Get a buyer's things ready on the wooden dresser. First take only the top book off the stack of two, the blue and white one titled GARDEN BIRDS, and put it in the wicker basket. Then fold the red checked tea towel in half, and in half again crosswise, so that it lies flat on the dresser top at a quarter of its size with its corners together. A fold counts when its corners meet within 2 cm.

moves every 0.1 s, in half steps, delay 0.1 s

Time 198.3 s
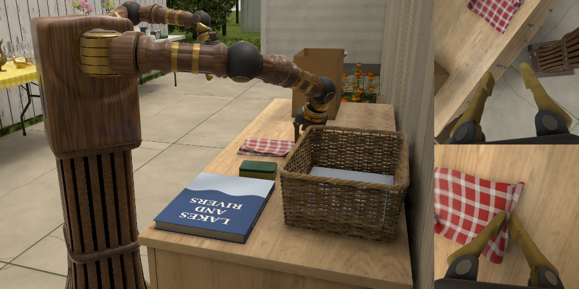C519 R559609565484589542591530471003e505532500 L496566632527587458415500447051e408509683

hold
hold
hold
hold
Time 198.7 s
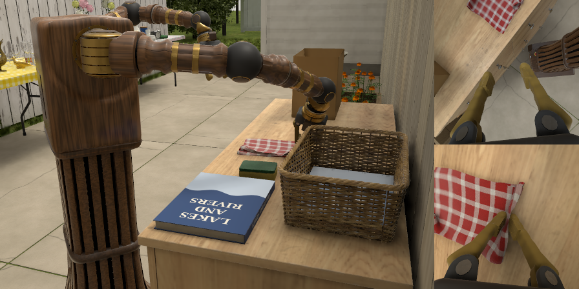C519 R559609565484589542591530471003e505532500 L496566632527587458415500447051e408509683

hold
hold
hold
hold
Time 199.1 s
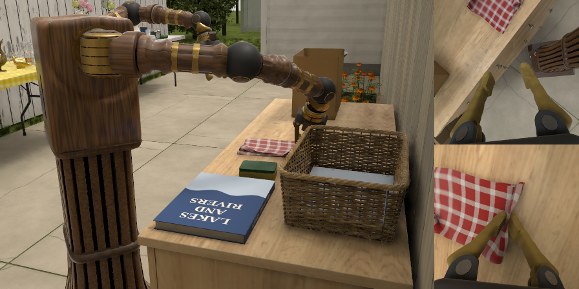C519 R559609565484589542591530471003e505532500 L496566632527587458415500447051e408509683

hold
hold
hold
hold
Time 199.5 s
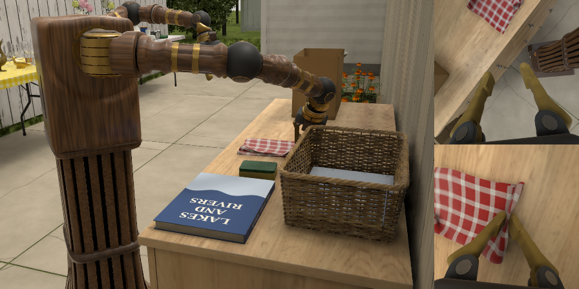C519 R559609565484589542591530471003e505532500 L496566632527587458415500447051e408509683

hold
hold
hold
hold
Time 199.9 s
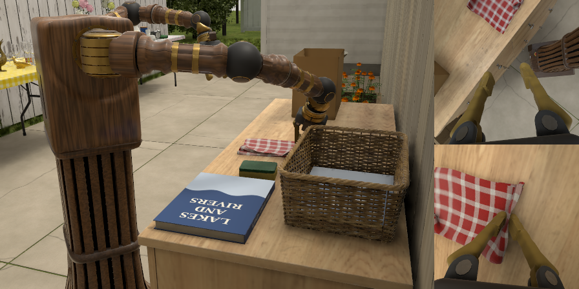C519 R559609565484589542591530471003e505532500 L496566632527587458415500447051e408509683

hold
hold
hold
hold
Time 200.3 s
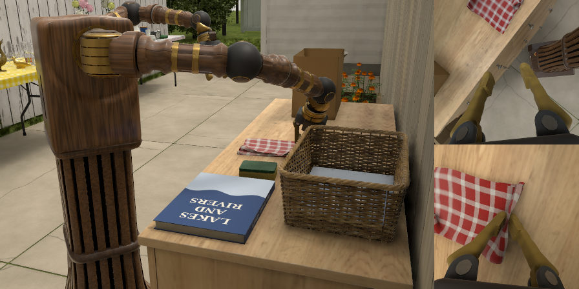C519 R559609565484589542591530471003e505532500 L496566632527587458415500447051e408509683

hold
hold
hold
hold
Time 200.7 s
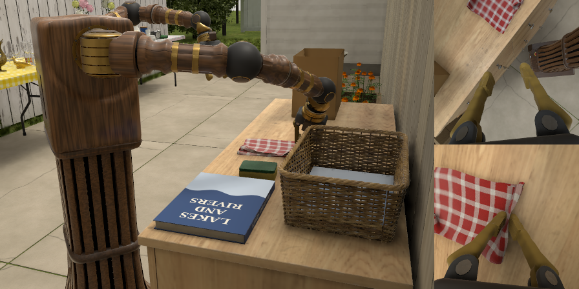C519 R559609565484589542591530471003e505532500 L496566632527587458415500447051e408509683

hold
hold
hold
hold
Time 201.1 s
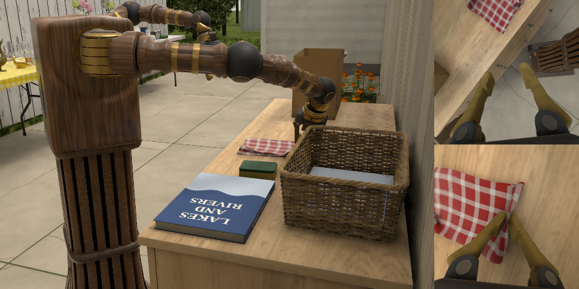C519 R559609565484589542591530471003e505532500 L496566632527587458415500447051e408509683

hold
hold
hold
hold
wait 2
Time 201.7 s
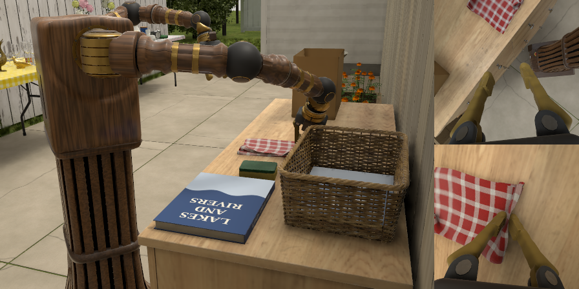C519 R559609565484589542591530471003e505532500 L496566632527587458415500447051e408509683

hold
hold
hold
hold
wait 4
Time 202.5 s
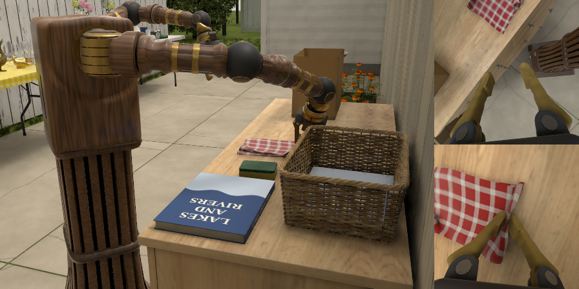C519 R559609565484589542591530471003e505532500 L496566632527587458415500447051e408509683

hold
hold
hold
hold
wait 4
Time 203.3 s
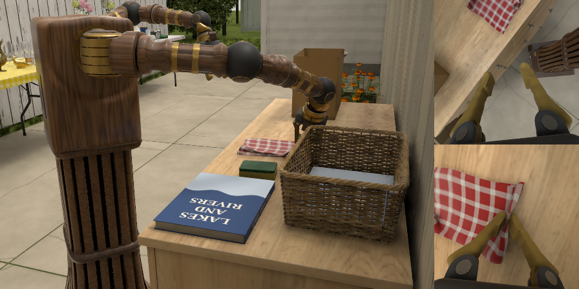C519 R559609565484589542591530471003e505532500 L496566632527587458415500447051e408509683

hold
hold
hold
hold
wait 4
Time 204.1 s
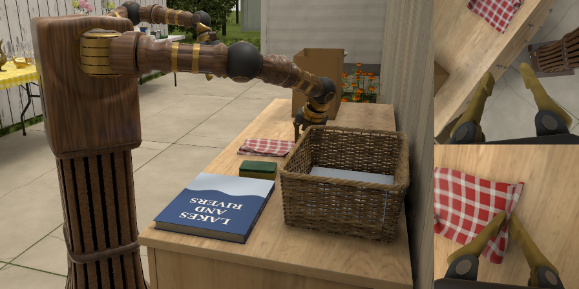C519 R559609565484589542591530471003e505532500 L496566632527587458415500447051e408509683

hold
hold
hold
hold
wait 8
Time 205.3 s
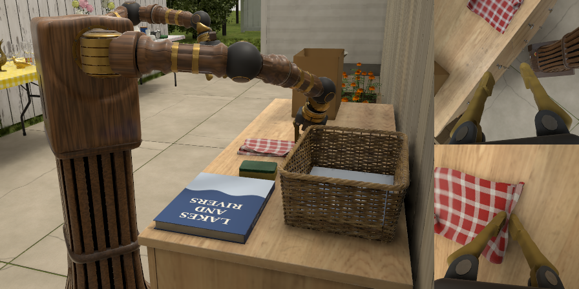C519 R559609565484589542591530471003e505532500 L496566632527587458415500447051e408509683

hold
hold
hold
hold
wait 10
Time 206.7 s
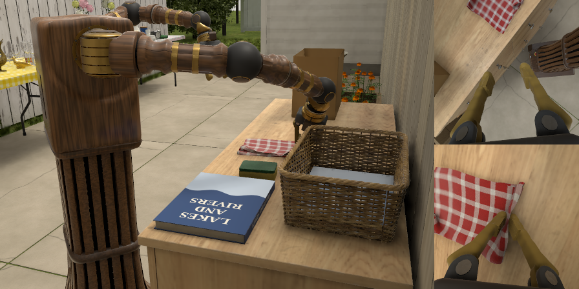C519 R559609565484589542591530471003e505532500 L496566632527587458415500447051e408509683

hold
hold
hold
hold
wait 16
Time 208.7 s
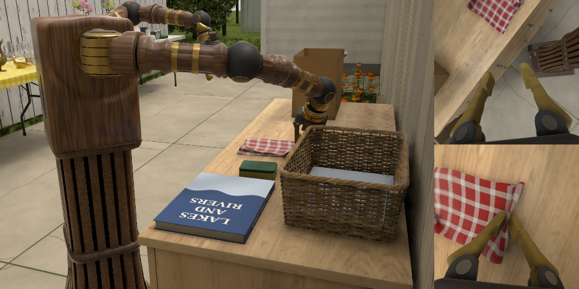C519 R559609565484589542591530471003e505532500 L496566632527587458415500447051e408509683

hold
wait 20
R491496495500500500510
R491494495500500500517
R491492495
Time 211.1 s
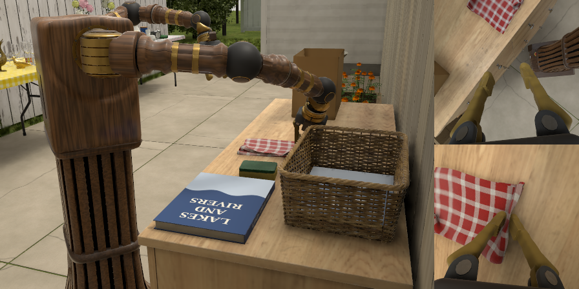C519 R559609565483589542591530471015e506532500 L496566632527587458415500447051e408509683

R492490497499500498513
R492484497
R496476495498500494500
R502458493496500489500
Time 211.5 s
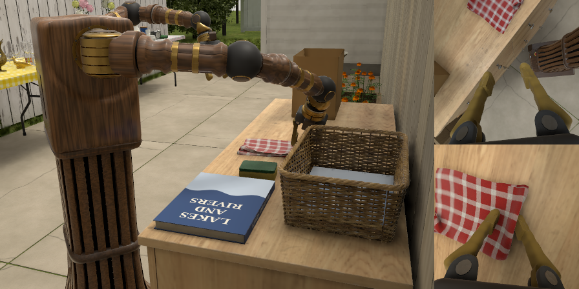C519 R559608565484590542591530471028e506531499 L496566632527587458415500447051e408509683

R507440491493502483500
R497426493493508481500
R481424495490516480497
R450438498492528484500
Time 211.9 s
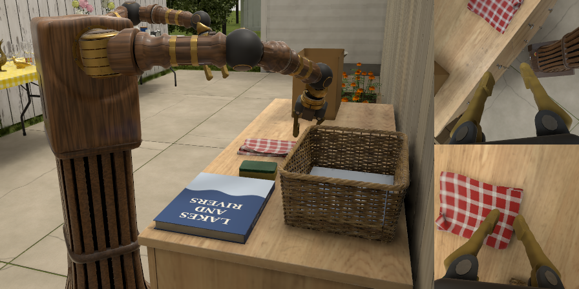C519 R559598564494592539592520467026e505521494 L496566632526587458415500447051e408509683

R423456502492540490496e487424484
R403474506493546494500
R395482507494548496494
R390492509493548494500
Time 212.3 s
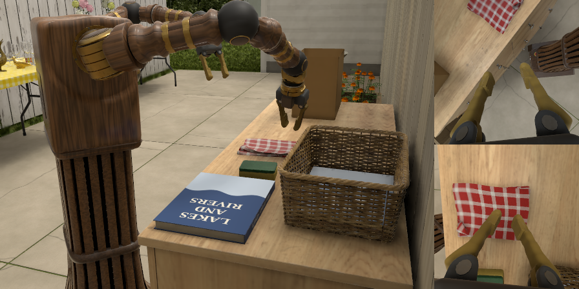C519 R546592565508594534583513445016e501505488 L496566632526587458415500447051e408509683

R387502508493548494493
R387514508493546492500
R389526507492542490493e462414644
R394532503489540489500e458432661
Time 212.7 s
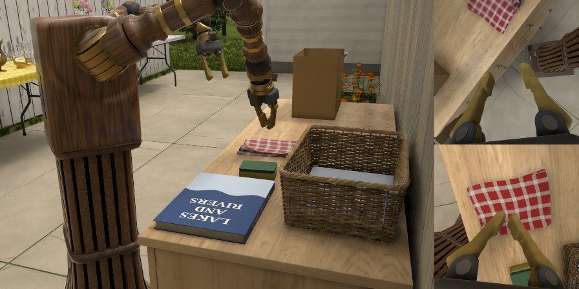C519 R529594567521594527567507426000e495487501 L496566632526587458415500447051e408509683

R399534501489538489500e465466645
R423526500493528492500e486498594
R452518498496518495500
hold
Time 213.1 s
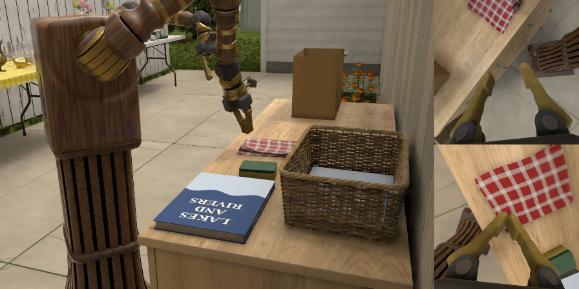C519 R517598568530594518553500415000e490481517 L496566632527587458415500447051e408509683

hold
hold
hold
hold
hold
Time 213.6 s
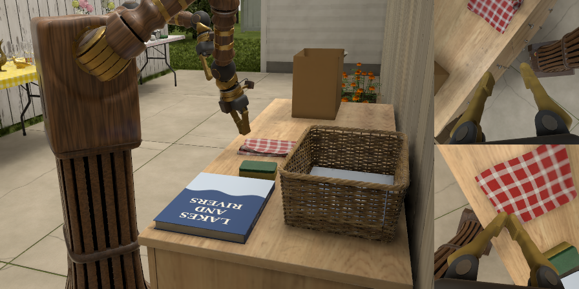C519 R516598568530594518552499415000e490481518 L496566632527587458415500447051e408509683

hold
R495502493
hold
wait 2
L493524481488498498500
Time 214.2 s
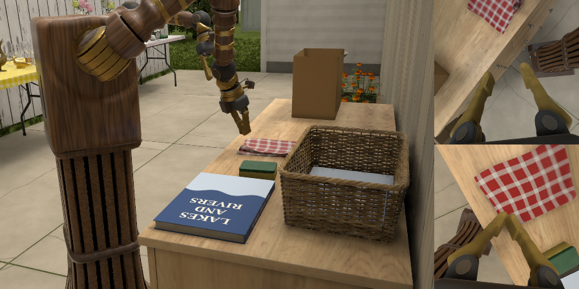C519 R516598568530594518552499415000e490481517 L496566632527587458415500447051e408509683

L490550463476496499500
L484578444464494497500
L483588436457494495500
L482594432455494494500
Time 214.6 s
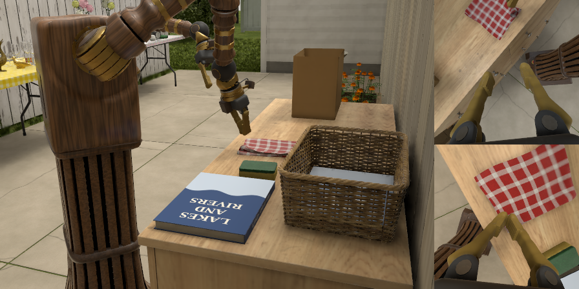C519 R516598568530594518552499415000e490481517 L494576625529578445417492445051e407518685

L481596430452492493500
L481596430452492493500
L482596432452492493500
L482596432454492492500
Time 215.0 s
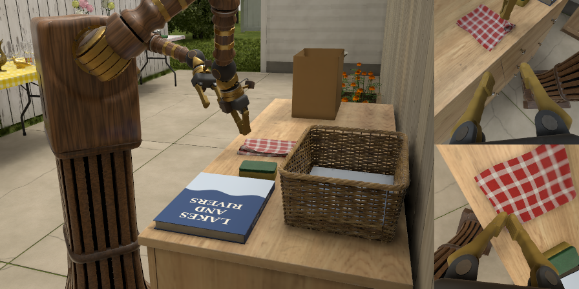C519 R516598568530594518552499415000e490481517 L492592614533560427418480446051e406536686

L482596432454492492500
L482596432454492492500
L482596432452492493500
L482596432452494493500e477674414
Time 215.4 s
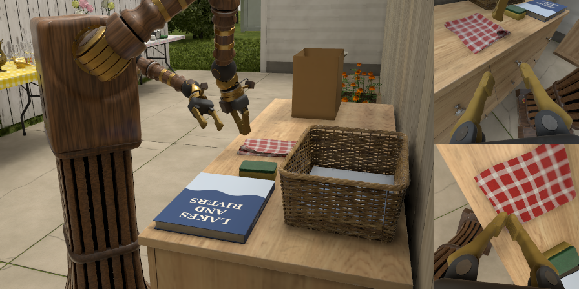C519 R516598568530594518552499415000e490481517 L489608603538538416419469450051e403559680

L482594434452492493500e471676393
L483588440457492494500e470660381
L481578447462492496500e480628383
L485552463475494497500e493580412
